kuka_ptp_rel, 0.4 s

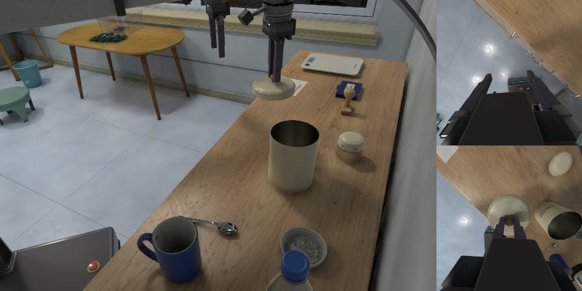R joints -6 214 214 0 -90 6, 873 -79 193, 0 0 -100, 0 -100 0, 19. L joints 0 158 184 0 -90 0, 793 170 193, 0 0 -100, 0 -100 0, 80. Torso joints 743. Camera 553 -757 530, 18 78 -60, 96 -27 -6

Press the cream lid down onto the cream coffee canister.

R: PTP_REL {A1 5.47, A2 -8.0, A3 -8.0, A4 -0.01, A5 0.00, A6 -5.48}
R: GRIP(0.1)
